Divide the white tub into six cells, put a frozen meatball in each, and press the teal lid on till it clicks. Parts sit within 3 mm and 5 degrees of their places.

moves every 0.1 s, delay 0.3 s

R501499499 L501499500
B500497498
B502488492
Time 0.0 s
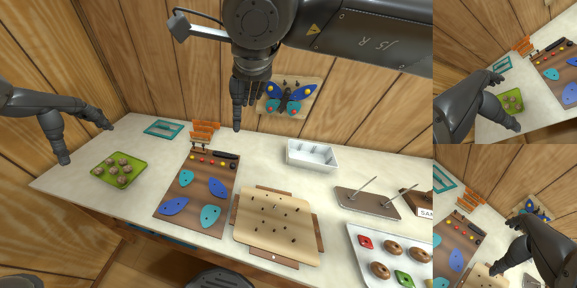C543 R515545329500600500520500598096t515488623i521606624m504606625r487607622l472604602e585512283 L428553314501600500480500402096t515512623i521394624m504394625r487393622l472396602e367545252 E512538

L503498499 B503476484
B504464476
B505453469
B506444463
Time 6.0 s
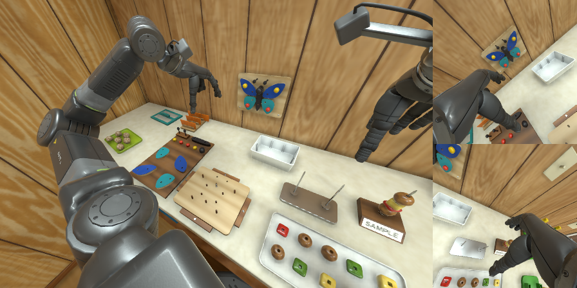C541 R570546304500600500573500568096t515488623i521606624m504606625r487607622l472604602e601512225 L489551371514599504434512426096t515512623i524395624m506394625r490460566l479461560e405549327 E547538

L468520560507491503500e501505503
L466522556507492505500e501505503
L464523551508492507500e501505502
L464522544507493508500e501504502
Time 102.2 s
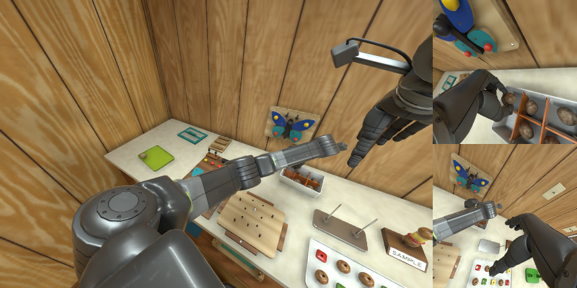C538 R576548310500600500573500568096t515488623i521606624m504606625r487607622l472604602e604516230 L594630374500600499512499401015t515475624i515434625m507455563r490457556l478458551e521587326 E547538

Lt500502500i500499500
Lt500503500i501499500
hold
hold
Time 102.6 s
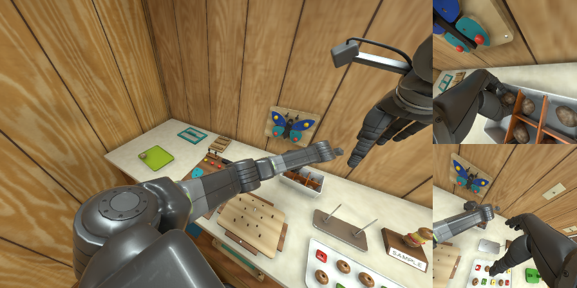C538 R576548310500600500573500568096t515488623i521606624m504606625r487607622l472604602e604516230 L594633374500600500512500401017t516475624i515431626m507455563r490457556l478458551e521588325 E547538

L500486499i500501499e500493504
L497474499t499507500i499497499e497491509
L482470502m500500501
L464478504t500502500i500495500m500501505r500502503l500501501
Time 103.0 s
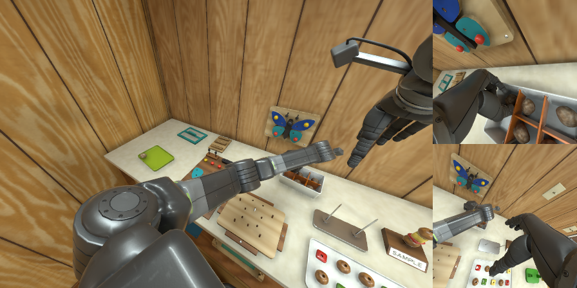C538 R576548310500600500573500568096t515488623i521606624m504606625r487607622l472604602e604516230 L594632374500600499512499401018t516476624i516431626m507455563r490457556l478458551e520588326 E547538

L449488508m500502507r500502506l501502505
L444495509m500501507r500501505l500502504
L441500509m499500506r500500503l501501506
L441499508500499500500r500500502
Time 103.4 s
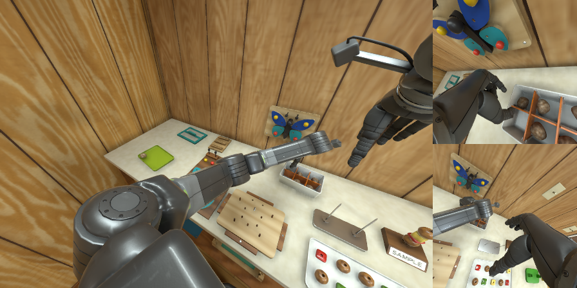C538 R576548310500600500573500568096t515488623i521606624m504606625r487607622l472604602e604516230 L582623376500600500512500401024t515481624i515427625m507457567r490459559l478459552e509591334 E547538

L442499508m500499503r500500502l501500504e447510514
L442499508r500500502e447505512
L442499508m500500501r500500502
L442499508499499501500r500500502
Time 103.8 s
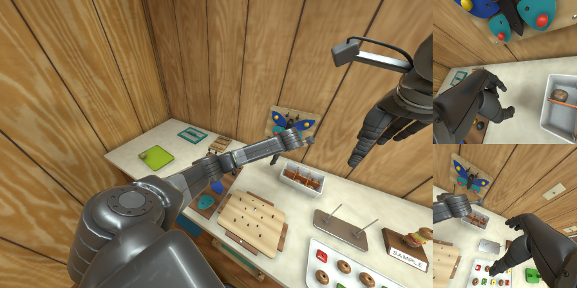C538 R576548310500600500573500568096t515488623i521606624m504606625r487607622l472604602e604516230 L559623380500600500513500401024t515480624i515426625m506457573r490459563l479461558e488598340 E547538

L442499508
L443499508r500500501
L443499508
L442498508e441485497
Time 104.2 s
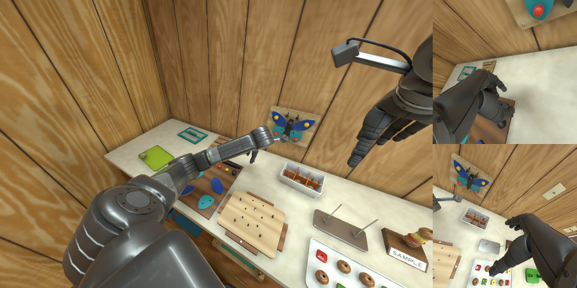C538 R577548310500600500573500568096t515488623i521606624m504606625r487607622l472604602e604516230 L536623383500600500514500401024t515480624i515426625m506457574r490459565l479461560e465599343 E547538

L443499508e441479495
L443499508500499500500
L442499508
L444498507
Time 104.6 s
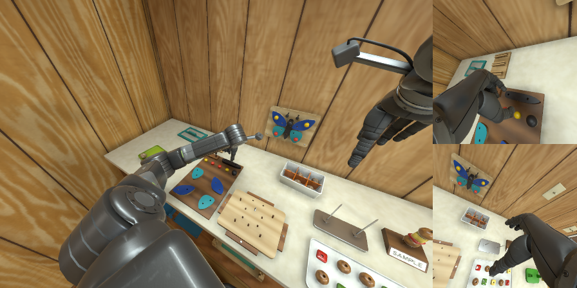C538 R577548310500600500573500568096t515488623i521606624m504606625r487607622l472604602e605516230 L513623387500600500514500401024t515480624i515426625m506457574r490459565l479461560e442594341 E547538

L452498506
L462498505e466447493
L468498505e477427498
L469498505e489403500
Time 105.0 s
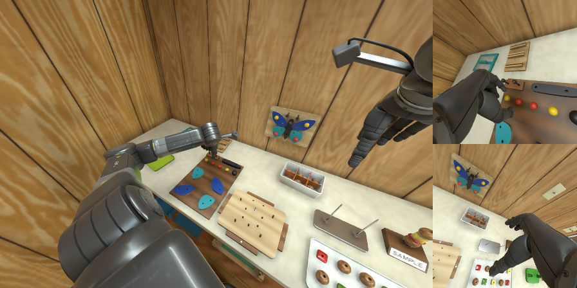C538 R577548310500600500573500568096t515488623i521606624m504606625r487607622l472604602e605516230 L491623390500600500515500401024t515480624i515426625m506457574r490459565l479461560e421578337 E547538

L464498505e500399496
L457498506
L450498507500499500500
L445497508
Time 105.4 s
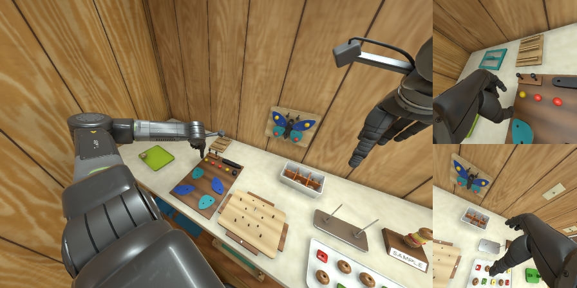C538 R577548310500600500573500568096t515488623i521606624m504606625r487607622l472604602e605516230 L478624393500600500515500401024t515480624i515426625m506457574r490459565l479461560e416545336 E547538

L442499508
L441500508
L443501508
L444501508500499501500
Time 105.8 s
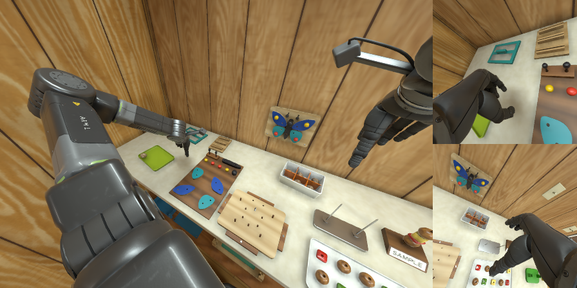C538 R577548310500600500573500568096t515488623i521606624m504606625r487607622l472604602e605516230 L457623396500600500516500401024t515480624i515426625m506457574r490459565l479461560e416525329 E547538

L444502508
L443502508
L443503508
L444503508
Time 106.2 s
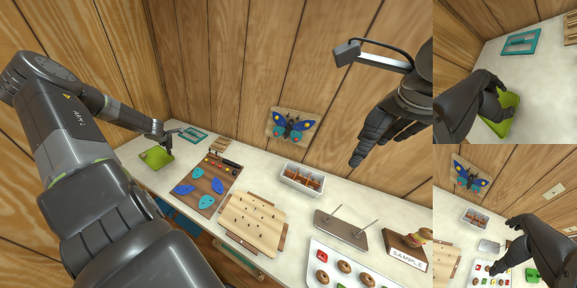C538 R577548310500600500573500568096t515488623i521606624m504606625r487607622l472604602e605516230 L434624400500600500516500401024t515480624i515426625m506457574r490459565l479461560e415519325 E547538

L444502508500499500500
L445502508
L454501507e513512518
L465501505e504515512
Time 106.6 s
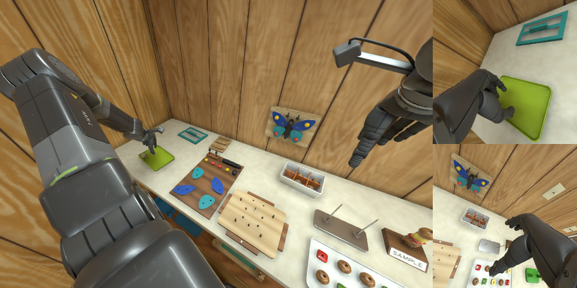C538 R577548310500600500573500568096t515488623i521606624m504606625r487607622l472604602e605516230 L411626403500600499517499401024t515480624i515426625m506457574r490459565l479461560e419519328 E547538

L480500502e500511506
L492499500e500506503
Le500503502
hold
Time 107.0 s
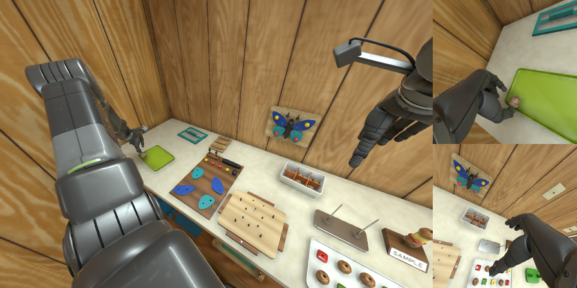C538 R577548310500600500573500568096t515488623i521606624m504606625r487607622l472604602e605516229 L395627405500600499517499401024t515480624i515426625m506457574r490459565l479461560e423523333 E547538

hold
hold
hold
hold
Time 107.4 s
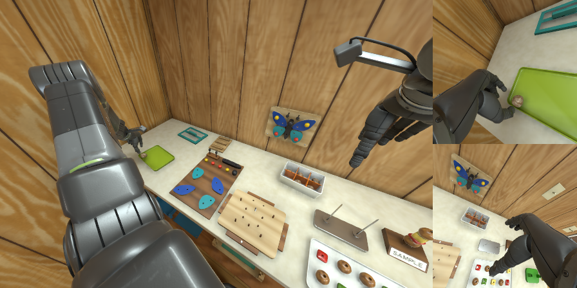C538 R577548310500600500573500568096t515488623i521606624m504606625r487607622l472604602e605516230 L395627406500600500517500402024t515480624i515426625m506457574r490459565l479461560e423523334 E547538

L501499499
L502499499
hold
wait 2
L501510500
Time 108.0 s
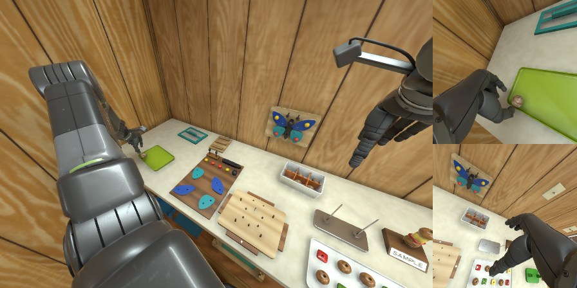C538 R577548310500600500573500568096t515488623i521606624m504606625r487607622l472604602e605516230 L395627406500600500517500402024t515480624i515426625m506457574r490459565l479461560e423523334 E547538

L502522500t500498500i500502500
L502529500t500496500i500504500
L501525500501500500500
L501515499t499497500i499504500
Lt499497500i499504500
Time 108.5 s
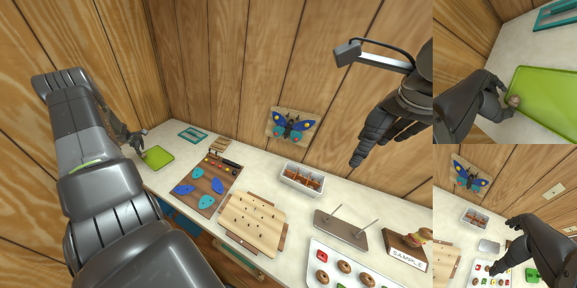C538 R577548310500600500573500568096t515488623i521606624m504606625r487607622l472604602e605516230 L395634406500600499517499402022t516479624i515428625m506457574r490459565l479461560e419529334 E547538

hold
Lt500497500i500502500
L501499499i501503500
Lt501494499i502508498m500500498r500500498l500500498
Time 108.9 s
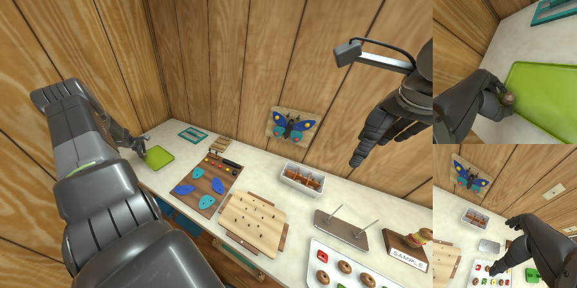C538 R577548310500600500573500568096t515488623i521606624m504606625r487607622l472604602e606516229 L396638406500600500517500402017t515476624i515431625m506457574r490459565l479461560e417532333 E547538

L500499499t501490498i502512497m500500497r500500497e505501505
Lm500500497l501500497e509500507
Lt501489498m500500497r500500497
Lm500500497r500500497l501499498e511500508
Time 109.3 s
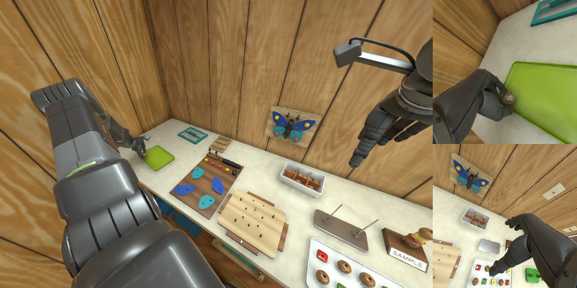C538 R577548310500600500573500568096t515488623i521606624m504606625r487607622l472604602e605516230 L395639406500600500517500402015t515475624i516432625m506457572r490459564l479461558e417532334 E547538

L502488498m500500497l500500498
L501475499m500500497r500500497l500500498
L508461498500501500500
L516455495500503500500m500500497r500499497l500499498
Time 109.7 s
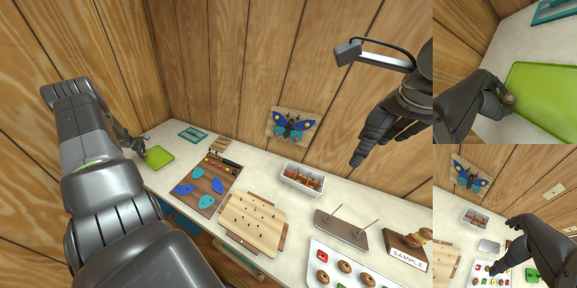C538 R577548310500600500573500568096t515488623i521606624m504606625r487607622l472604602e605516229 L395637406500600500517500402015t515474624i516433625m506457568r490459561l479460556e421530336 E547538

L532466491500507500500
L546484488500511500500
L554497487500514500500t501489497m500499498r500499498l500499498
L555500487500514500500
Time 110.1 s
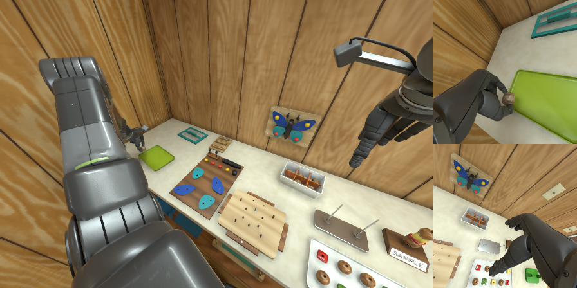C538 R577548310500600500573500568096t515488623i521606624m504606625r487607622l472604602e605516229 L401622405500600501513501401015t515474624i516433625m506457565r490459558l478459553e428517334 E547538

L555500486499514499500
L557500486499514499500
L558500486500514500500
L560500486500514500500
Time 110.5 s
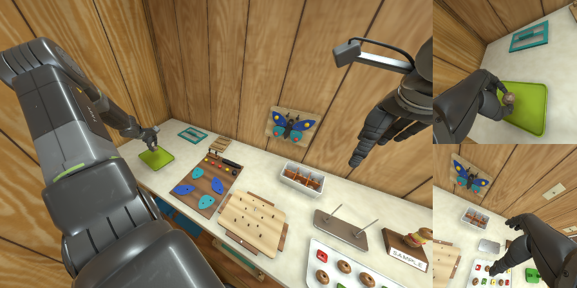C538 R577548310500600500573500568096t515488623i521606624m504606625r487607622l472604602e605516230 L423622400500600500494500400015t515474624i516433625m506456563r490458556l478458551e418515325 E547538

L558499486500513500500
L558500486500513500500
L558500486500514499500
L557500487500514499500
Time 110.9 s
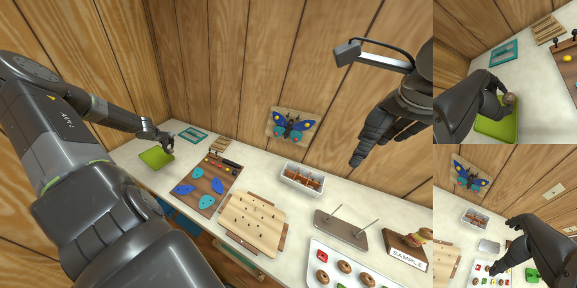C538 R577548310500600500573500568096t515488623i521606624m504606625r487607622l472604602e605516230 L445622395499600500475500403015t515474624i516433625m506456563r490458556l478458551e411520321 E547538

L556499487500514500500
L558499486500514500500
L557499486500514500500
L557500486500514499500
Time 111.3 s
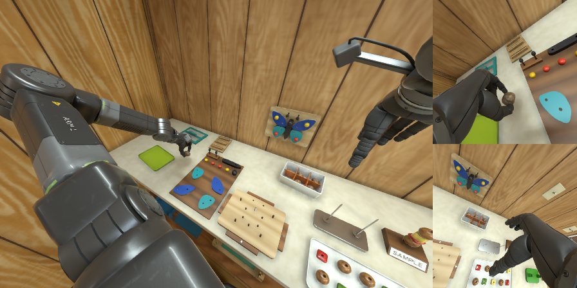C538 R577548310500600500573500568096t515488623i521606624m504606625r487607622l472604602e605516230 L468622390500600500457500410015t515474624i516433625m506456563r490458556l478458551e411527326 E547538

L557500487500514499500
L557500487500513500500
L558499487500513500500
L557499487500513499500
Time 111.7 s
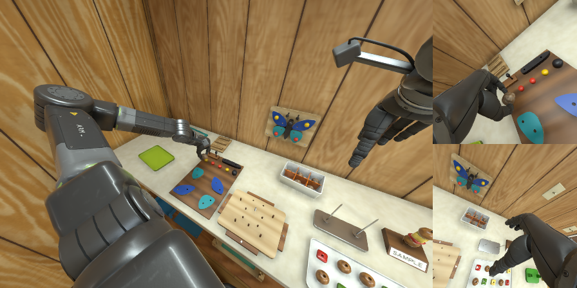C538 R577548310500600500573500568096t515488623i521606624m504606625r487607622l472604602e605516230 L491622385500600500440500420015t515474624i516433625m506456563r490458556l478458551e413540333 E547538

L556499487500514499500
L557499487500514500500
L559500486501514500500
L558499486501514500500
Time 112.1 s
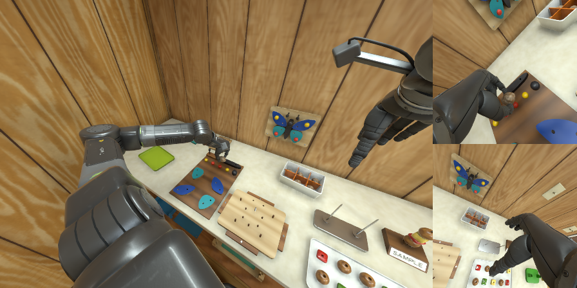C538 R577548310500600500573500568096t515488623i521606624m504606625r487607622l472604602e605516230 L513622380500600500427500432015t515474624i516433625m506456563r490458556l478458551e421572338 E547538

L557499485501514500500
L557499486500514500500
L556499486500513499500t502489498m500499499r500499500
L556499486500513499500
